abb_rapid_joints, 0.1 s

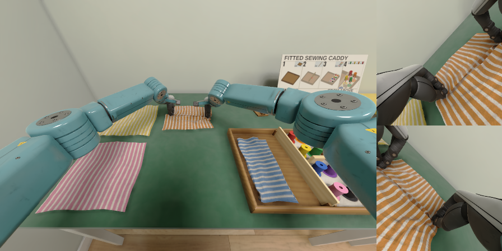R joints 109 12 -107 56 -113 52 -122, 760 -101 796, 5 -1 -100, 100 -1 5, 0, tips 13 42 124, 20 46 124, 5 46 125. L joints 99 10 -83 47 58 -55 36, 774 94 797, 4 0 -100, -99 13 -4, 0, tips 14 -44 125, 24 -47 125, 4 -52 126. Torso joints 142. Base. Head 0 42. Camera 229 0 1199, 74 0 -67, 0 -100 0
T_ROB_R: MoveAbsJ [109.0,12.2,-106.6,56.1,-113.3,51.7,-121.7], vmax, fine, tool0;
T_ROB_R: g_MoveTo 0.0;
T_ROB_R: Set_thumb [12.6,41.8,123.7];
T_ROB_R: Set_index [19.9,46.4,124.2];
T_ROB_R: Set_middle [4.6,46.4,125.0];
T_ROB_L: MoveAbsJ [99.1,10.0,-82.9,46.7,58.4,-55.1,35.9], vmax, fine, tool0;
T_ROB_L: g_MoveTo 0.0;
T_ROB_L: Set_thumb [13.9,-44.0,124.6];
T_ROB_L: Set_index [23.6,-47.2,124.6];
T_ROB_L: Set_middle [4.4,-51.6,126.3];
Set_torso [141.8];
Set_base [0.0,0.0,0.0];
Set_head [0.0,42.0];

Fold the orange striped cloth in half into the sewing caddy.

T_ROB_R: MoveAbsJ [109.3,12.1,-106.4,55.9,-112.9,52.0,-122.2], vmax, fine, tool0;
T_ROB_R: Set_thumb [17.6,61.8,115.6];
T_ROB_R: Set_index [19.4,33.2,118.3];
T_ROB_R: Set_middle [4.4,39.9,121.2];
T_ROB_L: MoveAbsJ [99.3,10.0,-82.6,46.8,58.6,-55.6,35.6], vmax, fine, tool0;
T_ROB_L: Set_thumb [17.7,-66.4,114.7];
T_ROB_L: Set_index [19.3,-35.2,118.3];
T_ROB_L: Set_middle [4.8,-43.0,121.8];
Set_base [-0.1,0.0,0.0];
